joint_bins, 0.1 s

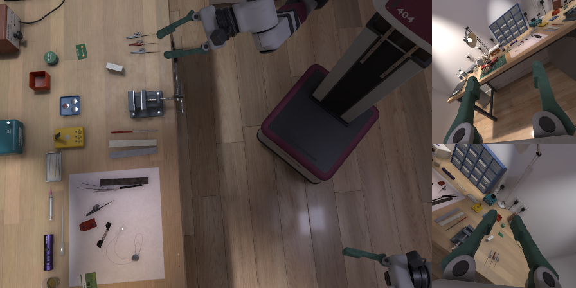R joints -10 8 129 -39 -54 14, 416 -401 1082, 81 -56 -18, -43 -78 46, 28. L joints 12 32 75 116 -52 74, 531 246 941, 67 -73 -9, -72 -62 -31, 100. Torso joints 841. Camera 632 -77 1822, -15 -13 -98, -65 76 0

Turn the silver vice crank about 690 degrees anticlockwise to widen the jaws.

136 121 132 127 112 128 72 128 128 128 128 128 128 255 128
